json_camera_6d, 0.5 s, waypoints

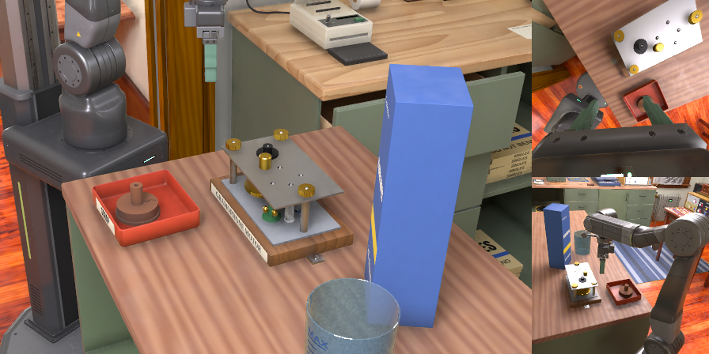R -100 -203 1464, -3 85 52, 7 52 -85, 80. Base. Camera 850, 3 -85 -52
{"arm": {"position": [-0.100, -0.203, 1.464], "rotation": [0.997, -0.015, 0.074, 0.071, 0.519, -0.852], "gripper": 0.080}, "base": [0.000, 0.000, 0.000]}

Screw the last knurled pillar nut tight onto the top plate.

{"arm": {"position": [-0.107, -0.205, 1.471], "rotation": [0.985, -0.059, 0.159, 0.167, 0.521, -0.837], "gripper": 0.080}, "base": [0.000, 0.000, 0.000]}
